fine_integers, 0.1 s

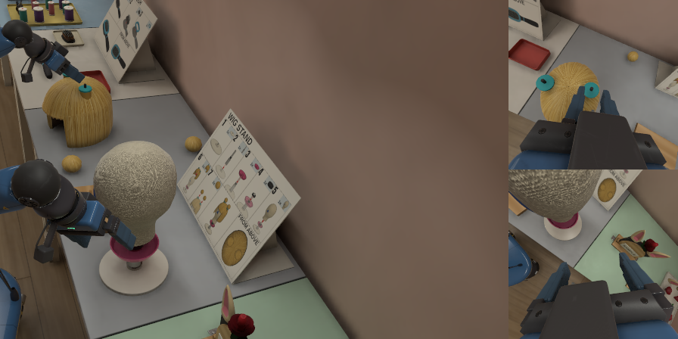R 550 -392 1050, 47 24 -85, 84 -42 35, 94. L 440 355 1004, 61 36 -71, 51 -86 0, 32. Base. Camera 582 -1152 1826, 24 76 -60, 97 -19 15
55023,-39188,104967,24549,16446,8368,9372,44027,35543,100411,-26347,-7166,-10912,3167,0,0,0

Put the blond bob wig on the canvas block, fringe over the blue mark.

55062,-39167,104957,24555,16448,8361,9372,45192,36389,98783,-26343,-7181,-10946,3167,-17,-6,-3
